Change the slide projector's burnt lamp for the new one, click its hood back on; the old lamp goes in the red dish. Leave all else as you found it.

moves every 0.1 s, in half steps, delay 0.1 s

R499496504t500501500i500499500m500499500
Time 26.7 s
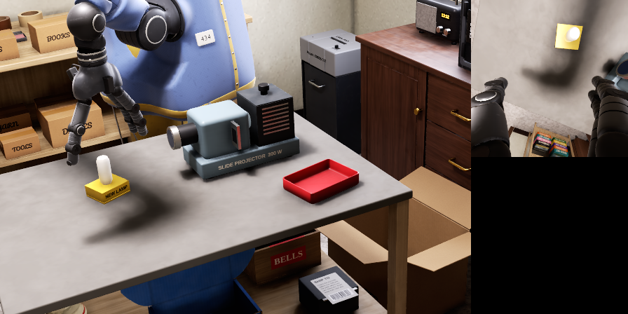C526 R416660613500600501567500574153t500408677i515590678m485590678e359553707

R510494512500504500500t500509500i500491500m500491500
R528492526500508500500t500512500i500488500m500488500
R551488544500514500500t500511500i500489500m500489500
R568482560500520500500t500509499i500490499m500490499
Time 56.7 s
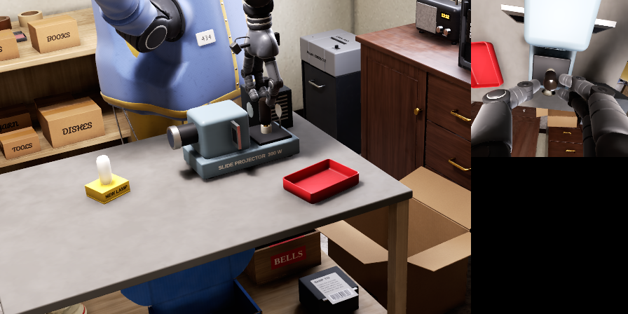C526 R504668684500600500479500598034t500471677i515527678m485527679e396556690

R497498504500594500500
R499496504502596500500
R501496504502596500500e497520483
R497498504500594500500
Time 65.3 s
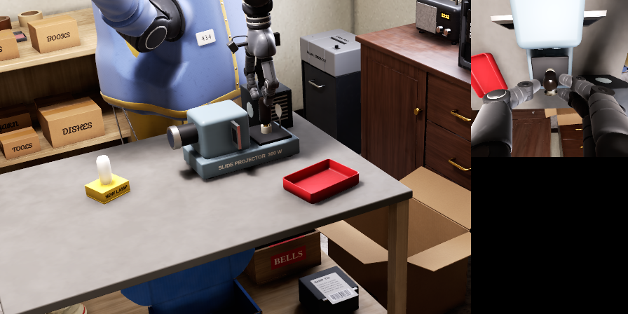C526 R504667684500600500495500600033t500471677i515527678m485527678e396558688

R499498504500596500500
R499498504500594500500
R497496504500594500500e494520487
R497496504500596498500
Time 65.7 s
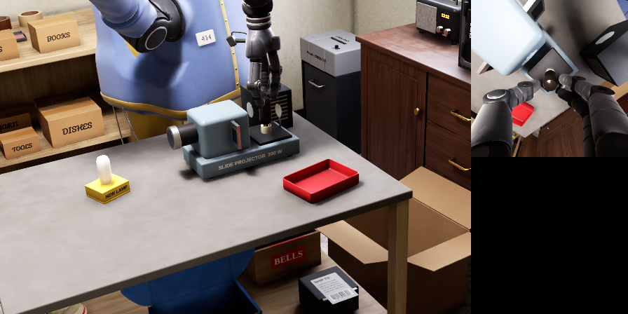C526 R503667684500600500562500578033t500471677i515527678m485527678e395561686

R499498504502596498500
R499498504502596500500e500516488
R501496504500594500500
R501496504500590500500
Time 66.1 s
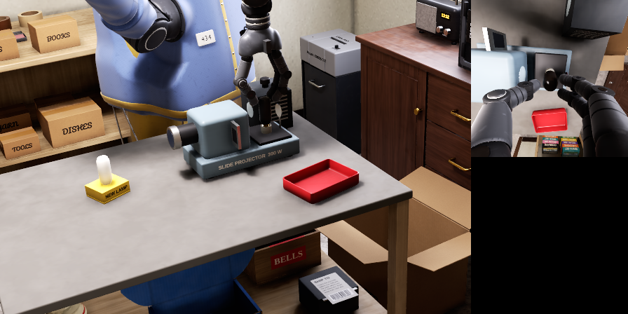C526 R503667684500600500599500517033t500471677i515527678m485527678e395564684

R499498504500580500500e499478514
R499502504500566500500e500472520
R499508504500548500500
R500516502500534500500
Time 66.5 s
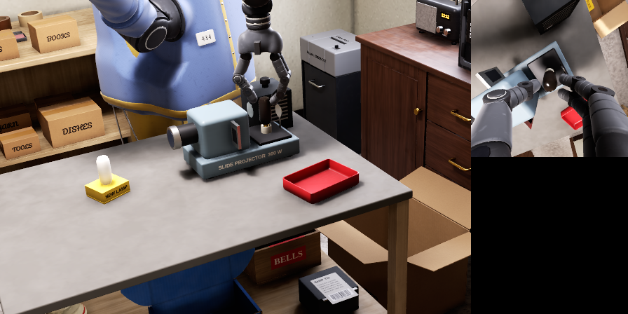C526 R503669685500600500597500475033t500471677i515527678m485527678e395560687

R500510500
hold
R499496504500500500500
hold
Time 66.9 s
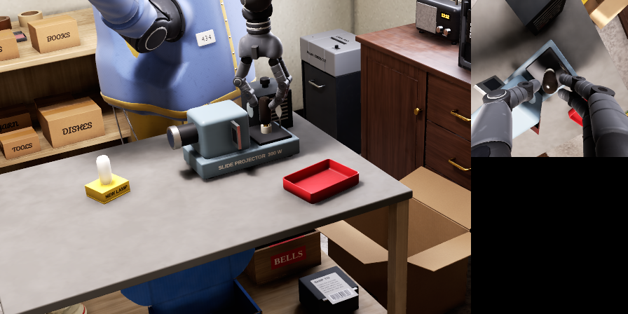C526 R503670684500600500595500468033t500471677i515527678m485527678e395561686

R501498504t500506500i500495500m500495500
hold
Rt500506500m500495500
Rt500501499i500495500m500495500
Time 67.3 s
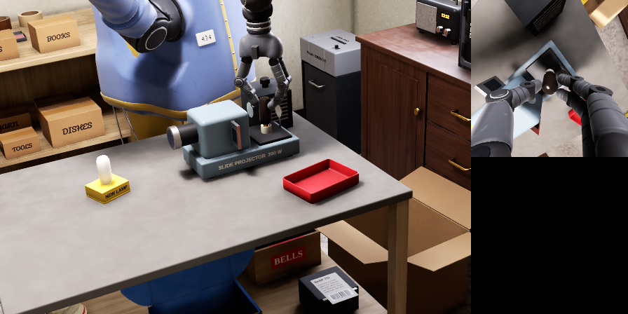C526 R503670684500600500595500468025t500475677i515523678m485523678e396561686

Rt500500499i500495500m500495500
Ri500495500m500495500
Rt500508498i500497499m500496499
Rt500518494i500491496m500491496
Rt500526489i500485493m500484493
Rt500525489i500483493m500483493
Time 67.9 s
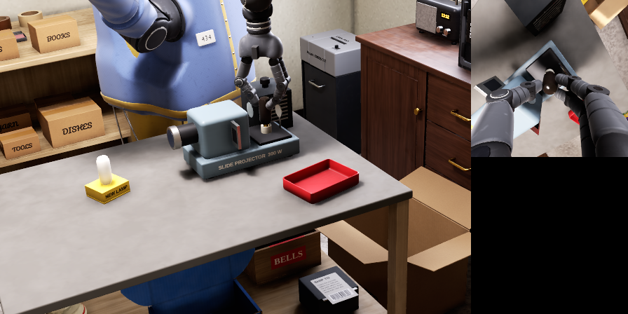C526 R503671684500600500595500468020t500478676i515519678m485519678e396561686

R500496502500492500500t500525489m500482493
R500494502500468500500t500524490
R502494502500440500500e498486510
R502494500498420500500i500483493
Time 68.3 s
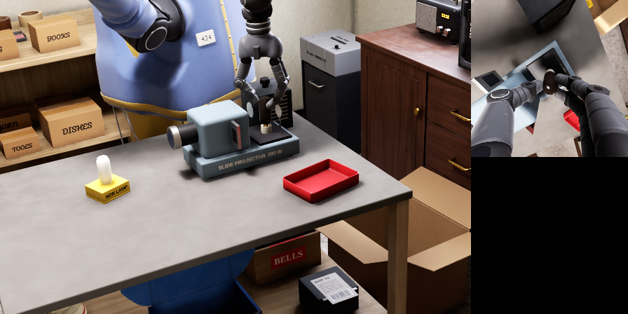C526 R503671684500600501600500492019t500478676i515519677m485519678e396559687

R502494500498410500500
R502492500500406500500
R502492500500404500500
R502492502498404500500
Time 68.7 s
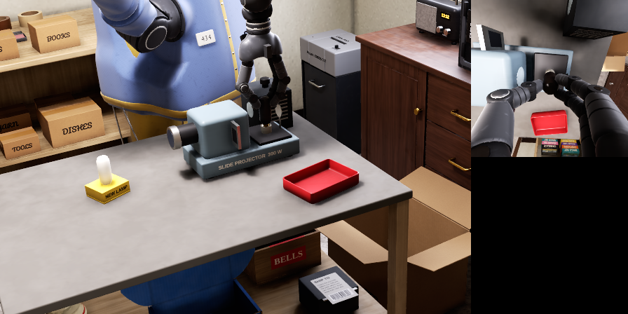C526 R503670684500600501581500559019t500478676i515519677m485519678e396555691

R502492502498404500500
R502492502498406500500e502488509
R502492502498406500500e503490507
R502492502500404500500e506488511
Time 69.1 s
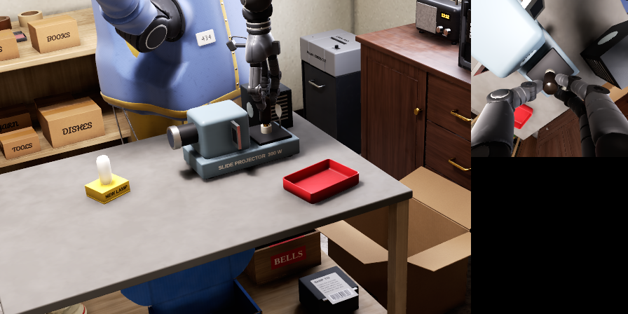C526 R503670684500600500522500598019t500478676i515520677m485519678e397552693

R502492502500404500500e506486513
R502492502498406500500e506486513
R501492504498406500500e506486513
R501492504498404500500e506484513
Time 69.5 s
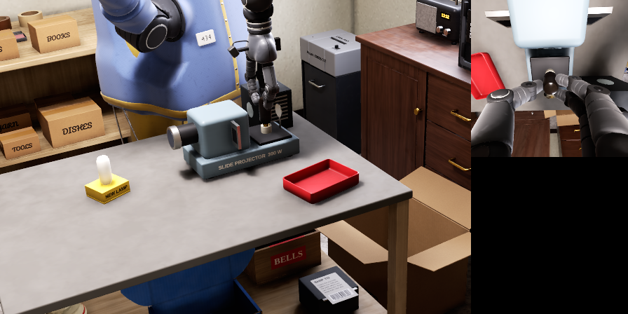C526 R504670684500600501451499587019t500478676i515520677m485519678e399548697

R501492504498404500500e505484515
R501492504498404500500e505484515
R499492504498404500500e505486515
R499492504498406500500
